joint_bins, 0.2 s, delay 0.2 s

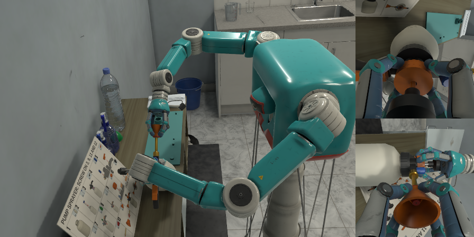R joints 87 40 -83 89 112 -34 17, 515 30 279, 14 73 -67, 74 37 56, 19, tips 0 -14 122, 16 0 122, 0 19 123, -17 0 122. L joints 52 37 -36 72 -82 80 -21, 532 144 193, -7 -70 -71, 65 -57 50, 44, tips 0 27 121, 30 0 122, 0 -30 123, -28 0 122. Torso joints 571. Base. Camera 431 1061 981, 0 -85 -53, -100 5 -8

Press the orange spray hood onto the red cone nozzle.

129 132 129 131 129 126 128 9 128 128 128 128 128 128 128 128 128 128 128 128 128 128 128 128 128 128 128 59 128 128 128 128 128 128 128 128 128 128 128 128 128 128 128 128
